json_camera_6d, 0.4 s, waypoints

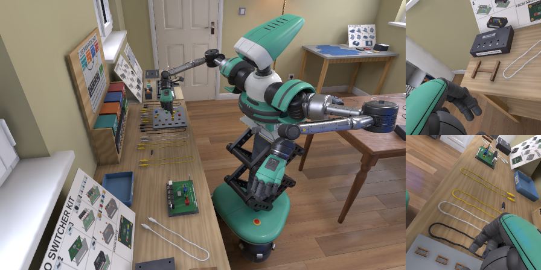R -194 -147 1539, 10 84 53, 5 53 -85, 12, tips 15 28 124, 15 66 125, 7 44 74, -10 40 66, -22 39 60. L 192 192 820, -2 84 54, 61 -42 68, 22, tips 15 -28 124, 24 -65 125, 7 -65 125, -10 -40 66, -21 -39 59. Base. Camera 805, 1 -84 -54
{"right": {"position": [-0.194, -0.147, 1.539], "rotation": [0.993, -0.116, -0.011, 0.052, 0.529, -0.847], "gripper": 0.012, "thumb": [0.015, 0.028, 0.124], "index": [0.015, 0.066, 0.125], "middle": [0.007, 0.044, 0.074], "ring": [-0.010, 0.040, 0.066], "little": [-0.022, 0.039, 0.060]}, "left": {"position": [0.192, 0.192, 0.820], "rotation": [-0.795, -0.338, 0.504, 0.606, -0.417, 0.678], "gripper": 0.022, "thumb": [0.015, -0.028, 0.124], "index": [0.024, -0.065, 0.125], "middle": [0.007, -0.065, 0.125], "ring": [-0.010, -0.040, 0.066], "little": [-0.021, -0.039, 0.059]}, "base": [0.000, 0.000, 0.000]}

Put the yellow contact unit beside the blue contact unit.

{"right": {"position": [-0.195, -0.152, 1.590], "rotation": [0.980, -0.185, 0.075, 0.165, 0.536, -0.828], "gripper": 0.013, "thumb": [0.016, 0.028, 0.124], "index": [0.015, 0.066, 0.125], "middle": [0.006, 0.044, 0.074], "ring": [-0.010, 0.041, 0.065], "little": [-0.021, 0.039, 0.059]}, "left": {"position": [0.192, 0.192, 0.820], "rotation": [-0.795, -0.337, 0.504, 0.606, -0.417, 0.678], "gripper": 0.022, "thumb": [0.015, -0.028, 0.124], "index": [0.024, -0.065, 0.125], "middle": [0.007, -0.065, 0.125], "ring": [-0.010, -0.040, 0.066], "little": [-0.021, -0.039, 0.059]}, "base": [0.000, 0.000, 0.000]}
